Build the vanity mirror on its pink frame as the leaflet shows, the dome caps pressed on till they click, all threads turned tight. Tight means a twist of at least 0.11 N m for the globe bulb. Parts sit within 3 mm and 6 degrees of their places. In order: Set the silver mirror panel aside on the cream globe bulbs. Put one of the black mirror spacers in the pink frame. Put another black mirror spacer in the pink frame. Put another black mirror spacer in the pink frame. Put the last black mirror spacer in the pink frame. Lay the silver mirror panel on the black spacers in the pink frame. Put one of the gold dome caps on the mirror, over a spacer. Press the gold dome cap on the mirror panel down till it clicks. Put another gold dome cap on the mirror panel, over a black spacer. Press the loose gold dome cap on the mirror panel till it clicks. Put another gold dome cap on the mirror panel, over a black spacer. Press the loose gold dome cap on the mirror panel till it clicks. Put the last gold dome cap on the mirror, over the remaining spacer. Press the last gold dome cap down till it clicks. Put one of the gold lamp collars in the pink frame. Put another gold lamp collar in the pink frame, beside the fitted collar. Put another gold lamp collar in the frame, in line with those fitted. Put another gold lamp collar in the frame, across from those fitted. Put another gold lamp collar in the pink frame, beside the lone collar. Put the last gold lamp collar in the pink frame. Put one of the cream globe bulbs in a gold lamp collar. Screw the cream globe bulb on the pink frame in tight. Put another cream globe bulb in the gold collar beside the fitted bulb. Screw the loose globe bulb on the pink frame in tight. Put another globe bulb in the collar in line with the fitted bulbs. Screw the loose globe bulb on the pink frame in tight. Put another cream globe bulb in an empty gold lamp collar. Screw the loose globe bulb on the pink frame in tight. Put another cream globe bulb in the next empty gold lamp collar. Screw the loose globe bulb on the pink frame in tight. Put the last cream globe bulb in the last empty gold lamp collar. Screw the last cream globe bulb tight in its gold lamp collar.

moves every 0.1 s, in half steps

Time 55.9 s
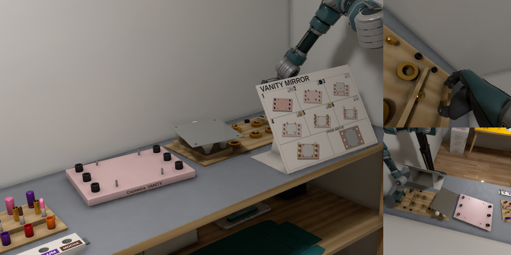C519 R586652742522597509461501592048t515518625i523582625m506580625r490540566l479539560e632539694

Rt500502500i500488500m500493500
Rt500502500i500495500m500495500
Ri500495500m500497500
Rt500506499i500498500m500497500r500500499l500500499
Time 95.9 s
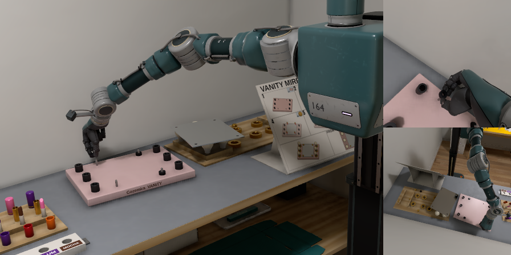C519 R413648642500600500445500584013t515533623i523564625m506558624r490541558l478541553e501559609

hold
hold
R508496501
R510496502
hold
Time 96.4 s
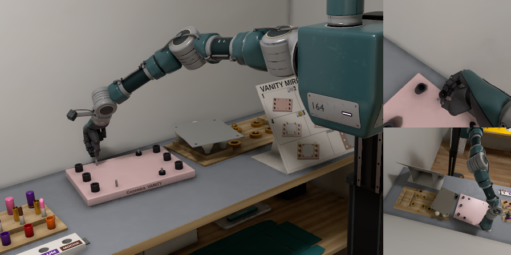C519 R414648642500600500445500584013t515533623i523564625m506558624r490541558l478541553e501559610

hold
hold
R509504499
R513510499
R513518499
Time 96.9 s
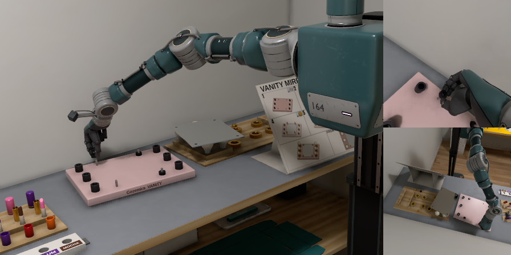C519 R415649642500600500445500584013t515533623i523564625m506558624r490541558l478541553e502559610

R511524498
R507528498
R505524498
R503518497
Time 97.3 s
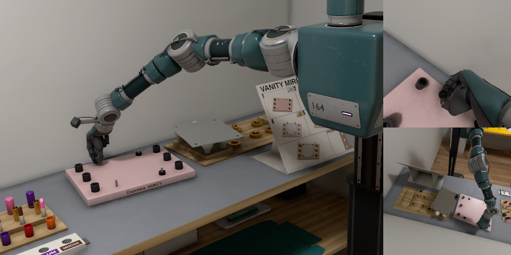C519 R416655643500600499445501584013t515533623i523564625m506557624r490541558l478541553e500561608

R505510498t501502500m500500501
R505504498t501503500i500498500
hold
Rt501502500m500499500
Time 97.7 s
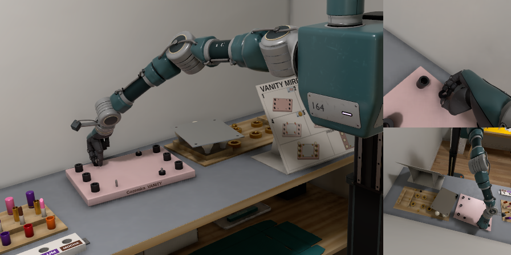C519 R416656643500600500445500584013t515533624i524564625m506557625r490541558l478541553e499562608

Rr500500501
Ri500497499l500500501
Rt500501500i500499500
Rt500501500i500501500m500501500r500500499l500500499
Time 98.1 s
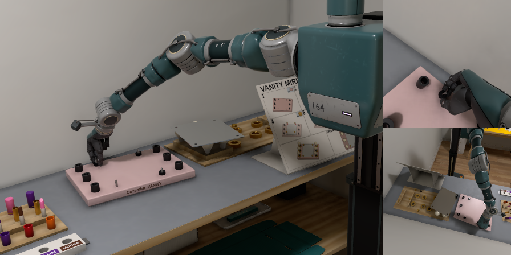C519 R416656643500600500445500584013t515532624i524564625m506557625r490541559l478541554e499562608

Rt500499500l500500499
Rt500498500i500502500m500503500
Rt500497500i500503500m500503500
Rt500496500i500503500m500504500
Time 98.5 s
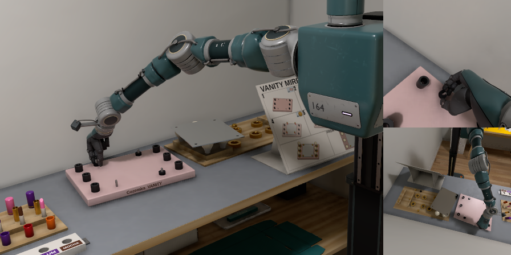C519 R416656643500600499445500584017t515531624i524567625m506560625r490541558l478541553e499562607

Rt500491500i500507500m500511500r500500502l501499502
Rt500490500r500499504l501498503
Rt500491500i500505500l500499502
Rt500495500i500503500l500500502
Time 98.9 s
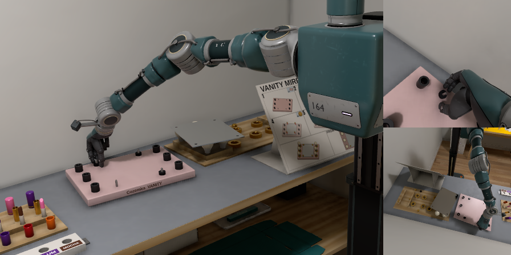C519 R416656643500600499445500584035t515521624i524573625m506570625r490540562l478539556e499562607

Rt500500501r500500502
Rt500502500i500501500r500500504l501500504
R504488500t501507500i500497500m500498500r500500502l501500502
R504472500t501510498i500495499m500496499r500501498l501500498
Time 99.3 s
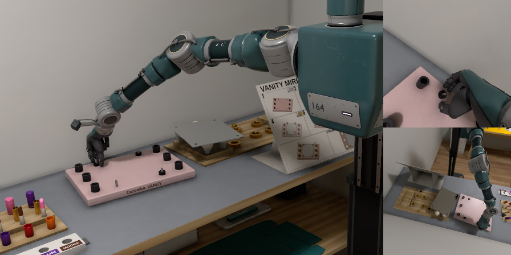C519 R416655643500600499445501584032t515524624i524572625m506569625r490540565l479539559e499562608

R504450500r500500497l501500497
R505430498t499497500i500499500m500502500r500500502l500500502
R505422498i500501501r500500502l500499502
R505424498m500503501r500500502l500500502
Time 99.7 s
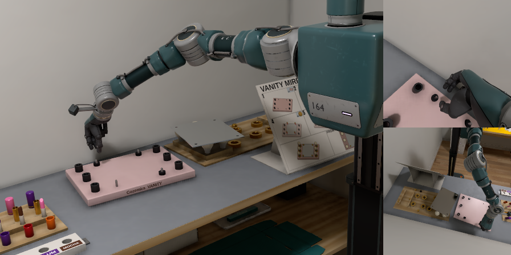C519 R416642643500600500445500584031t515524624i524570625m506570625r490540565l479539559e505557613

R505444498t500498501r500500501l500500501
R503470497
hold
hold
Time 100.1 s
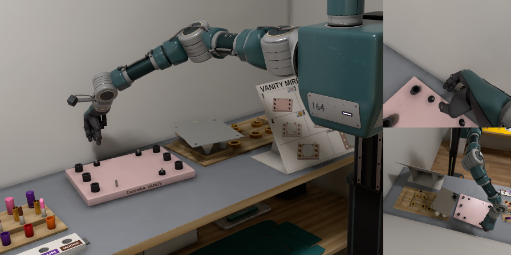C519 R416636642500600500445500584032t515523625i524571625m506570625r490540566l478539559e508556615

hold
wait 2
R503494499
R503484499e491490495
R504468500e491472495
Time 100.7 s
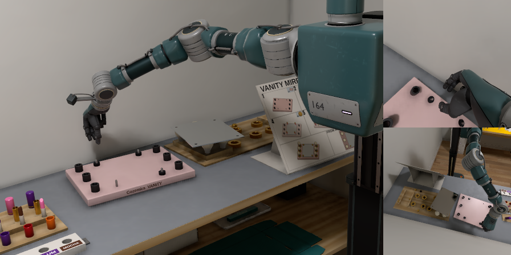C519 R415635643500600500445500584032t515523625i524571625m506570625r490540566l478539559e508555615

R505454498e493458495
R505444498e497456497
R505444498e497458497
R504450500e495460496
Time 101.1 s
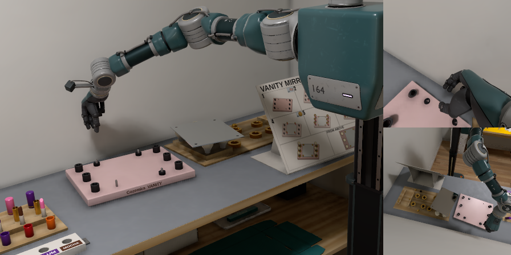C519 R416625642500600500445500584032t515523625i524571625m506570625r490540566l478539559e508546616

R504456500e491462495
R503458499e491462495
R503456497e491462495
R505458498e491462495
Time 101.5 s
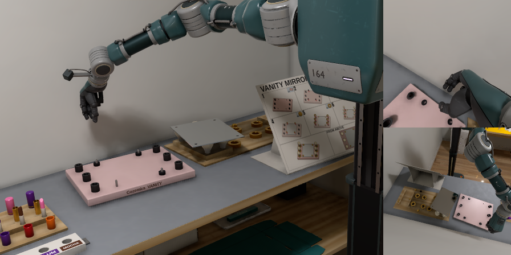C519 R415617642500600500445500584032t515523625i524571625m506570625r490540566l478539559e508537616

R505458498e491462495
R504462500e490462492
R503470499e486464491
hold
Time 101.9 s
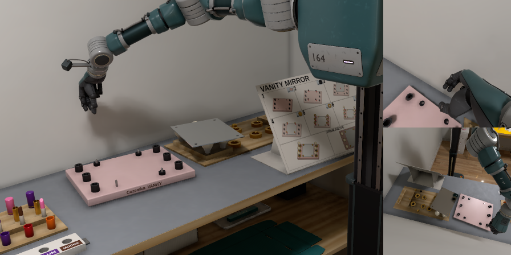C519 R415609643500600500445500584032t515523625i524571625m506570625r490540566l478539559e508529615

hold
hold
R505496498
hold
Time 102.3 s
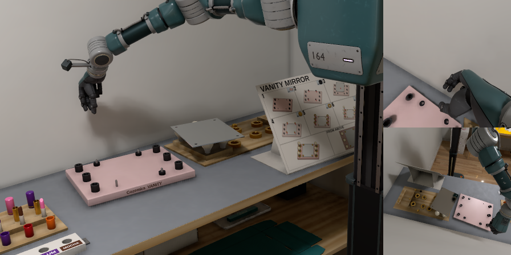C519 R415609643500600500445500584032t515523625i524571625m506570625r490540566l478539559e507528615

hold
B495498500
B484494500
B469488501
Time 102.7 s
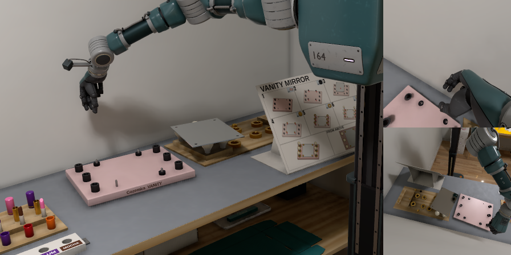C519 R416609643500600500445500584032t515523625i524571625m506570625r490540566l478539559e509528617

R509498505500500500500 B457484501
B451482500
B452482500
B462485500
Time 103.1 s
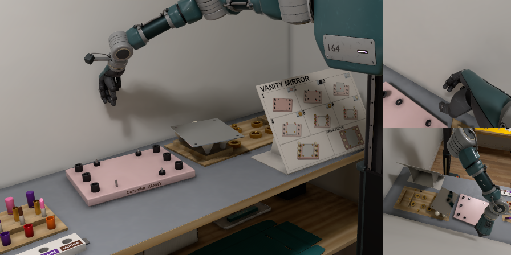C519 R428609661500600500445500584032t515523625i524571625m506570625r490540566l478539559e520528633

B477491501
hold
hold
hold
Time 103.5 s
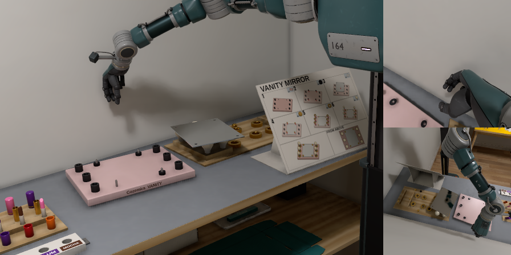C519 R431609665500600500445500583032t515523625i524571625m506570625r490540566l478539559e523528638

R504498500
hold
hold
hold
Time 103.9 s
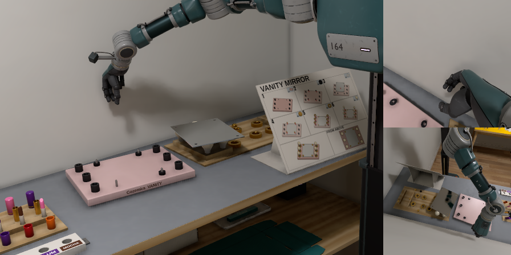C519 R431609666500600500445500584032t515523625i524571625m506570625r490540566l478539559e523528638

hold
hold
hold
R516498502500506500500
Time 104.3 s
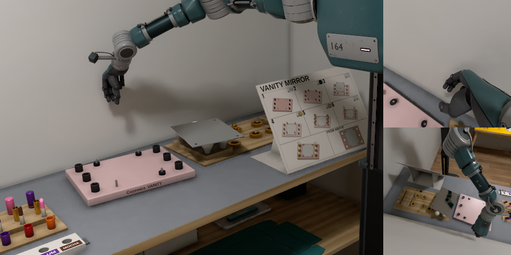C519 R431609665500600500445500583032t515523625i524571625m506570625r490540566l478539559e523528638

R534498506500514500500
R556496510500524500500
R570496513500530500500
R587498518500538500500
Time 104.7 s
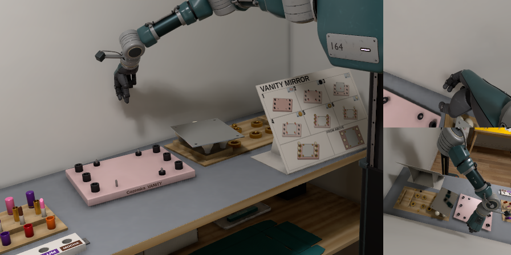C519 R442609668500600500460500592032t515523625i524571625m506570625r490540566l478539559e528526642

R601500521500546500500
R615498524500552500500
R623498525500556500500e559484526
R627498526498556499500e559488524
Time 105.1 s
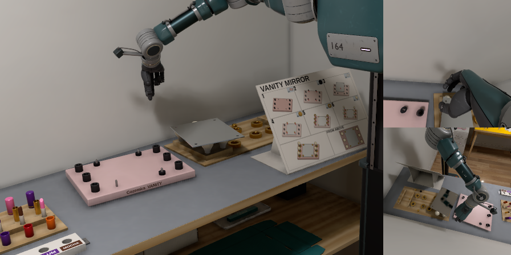C519 R462609672499600501491499600032t515523625i524571625m506570625r490540566l478539559e540523648

R625500525498558499500
R625500525499558497500
R625500525499558497500
R625500525499558497500
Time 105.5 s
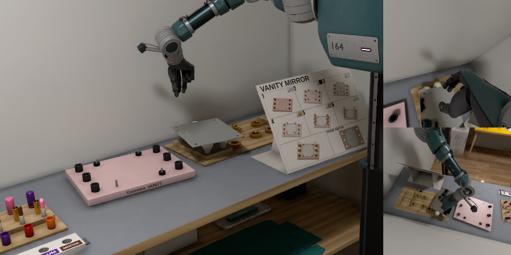C519 R490609679499600500536500593032t515523625i524571625m506570625r490540566l478539559e552519652

R625500525498558499500e562496512
R625500525500558500500e560496510
R625502525500556500500e559496507
R623504525499556497500e556494504
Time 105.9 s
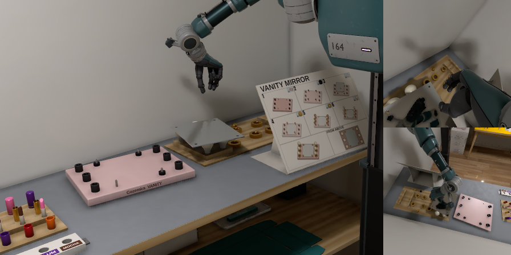C519 R515609684499600501569500572032t515523625i524571625m506570625r490540566l478539559e566517654

R623508525498558499500e554502503
R621512524500558500500e555506501
R621518524501556498500
R619524523499554497500
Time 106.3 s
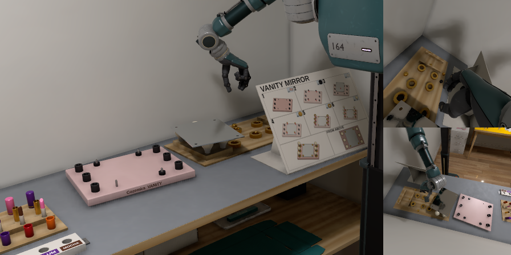C519 R540612690500600501592500539032t515523625i524571625m506570625r490540566l478539559e579517654

R618532523498554499500
R613542523500554500500
R609554522500552500500e537546497
R602568519501548498500
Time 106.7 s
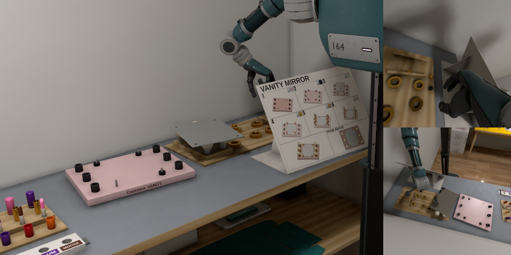C519 R560620694499600500600501507032t515523625i524571625m506570625r490540566l478539559e588522653

R590582517501542498500
R568592513500532500500
R548594507500522500500
R529588502501514498500
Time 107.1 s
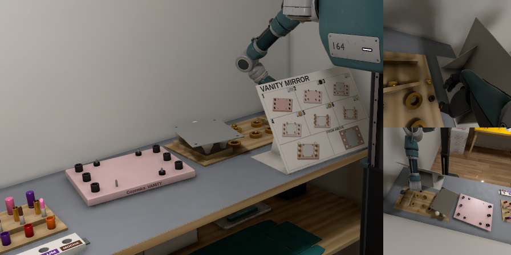C519 R576641698500600500598500481032t515523625i524571625m506570625r490540566l478539559e590537652

R513574500
R503556499502502501500
R501540496e487550489
R501520496e492536493
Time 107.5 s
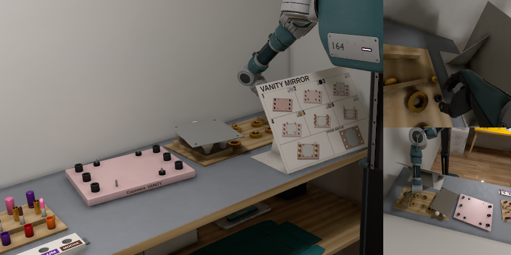C519 R577652698500600500598500479032t515523625i524571625m506570625r490540566l478539559e587549650

hold
hold
R500498496
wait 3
R498498495
R496498494
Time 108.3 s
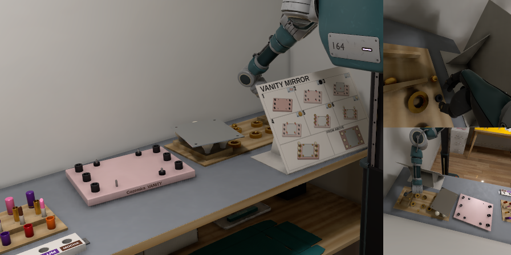C519 R577652698500600500598500479032t515523625i524571625m506570625r490540566l478539559e587551650

hold
hold
hold
R501512498e492528493
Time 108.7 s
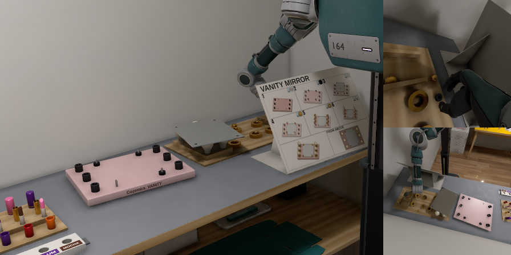C519 R576652698500600500598500479032t515523625i524571625m506570625r490540566l478539559e587551650

R500526500e486548486
R501536498e484558481
R501534498e481552482
R500526496e482542485
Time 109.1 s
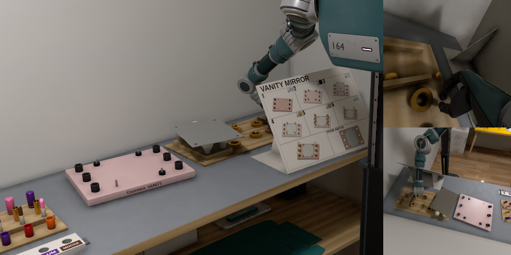C519 R576659699499600500598501479032t515523625i524571625m506570625r490540566l478539559e585560647

R500514496e487530489
hold
R502502494
hold
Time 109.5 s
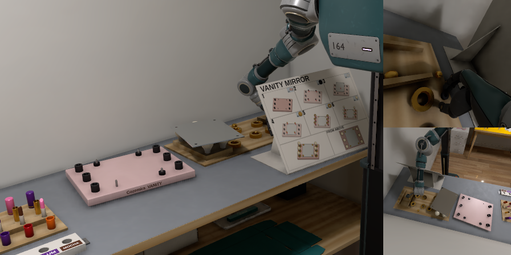C519 R576660699499600501598501480032t515523625i524570625m506570625r490540566l478539559e585563646

hold
Rt500506500i500495500m500495500
hold
Rt500507500i500495500m500495500
Rt500508499i500495500m500495500
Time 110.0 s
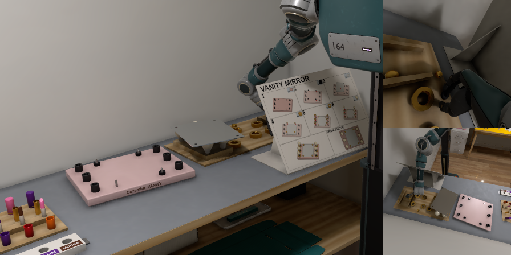C519 R576660699499600501598501480026t515524625i524566625m506565625r490540566l478539559e585563646

Rt500508499i500495500m500495500
R504502495t500508499i500495500m500495500
Ri500494500m500495500
Rt500502500i500494500m500499500
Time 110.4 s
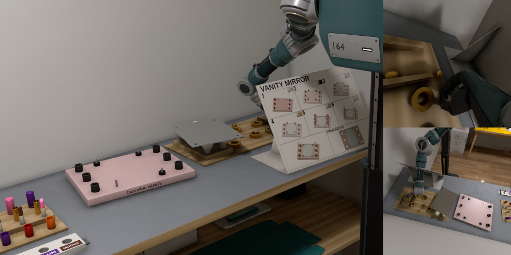C519 R576660699499600501598501480017t515528625i524560626m506560626r490540566l478539559e585563646

Rt500503499i500499499m500499499
Rt500508498i499499499m500498499r500500499l501500499
Rt501512497i499497498m500496498r500500497l501500497
hold
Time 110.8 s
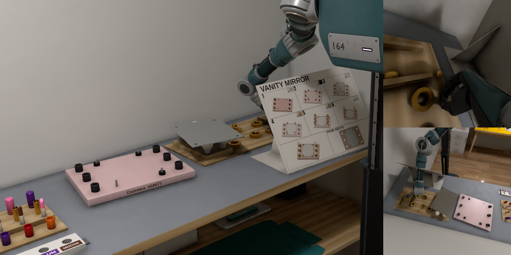C519 R576660699499600501598501480016t515529625i524560625m507560625r490540565l479539559e585563646

R502494494501504498500r500500497l501500497
R502478494501512498500r500500497l501500497
R501454496500522500500
R499434497500532500500i499495499r500500497l500500498
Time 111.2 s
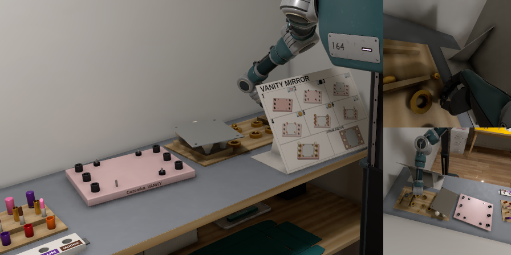C519 R576656699500600501596500472015t515530625i524560625m507560625r490540561l479539555e586561646

R500420496500540500500r500501497l500500498
R500410496500546500500
R500412496500546500500
R500424496500540500500m499495498r499501498l500501499
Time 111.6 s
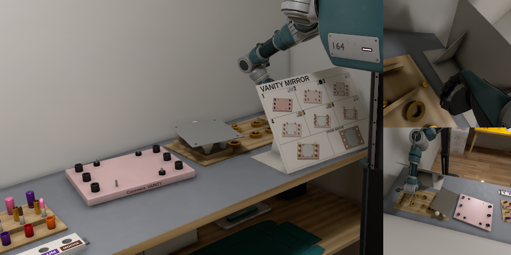C519 R577640699500600501583501445015t515530625i524560626m507560625r490541558l479539553e591552649

R500448496500526500500
R501474496498512499500
Rr500501499l500501499
hold
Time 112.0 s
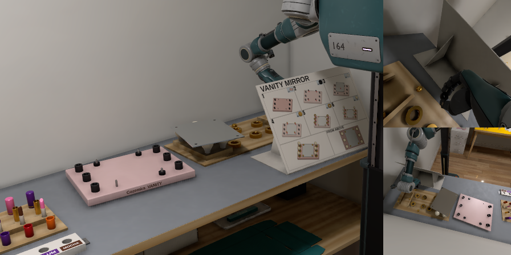C519 R577633699501600501576500435015t515530625i524560626m506560625r490542557l478540552e592550649

hold
Re488496504
R500498496502500501500e483482511
R499498497e476470512
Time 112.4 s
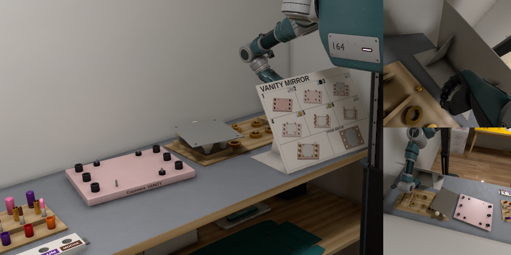C519 R577633699501600501576500435015t515530625i524560626m506560625r490542556l478541551e591548650

Re469466514
R499498497e465468513
R497496497e463470512
Re460472511
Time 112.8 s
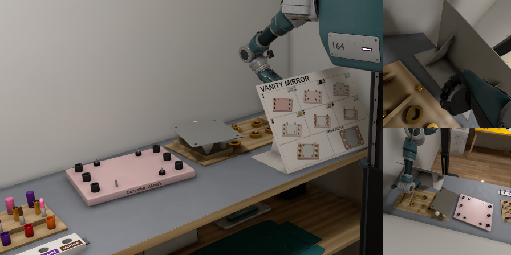C519 R576633699501600501576500435015t515530625i524560626m506560625r490542556l478541551e586540653

Re465482508
hold
hold
R501498496
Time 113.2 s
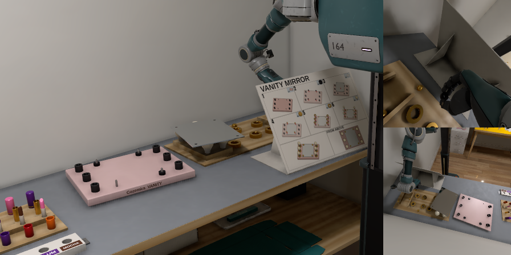C519 R576633699501600501576500435015t515530625i524560626m506560625r490542556l478541551e583536654

hold
hold
R488498487500492500500
R473498475500484500500e499498502
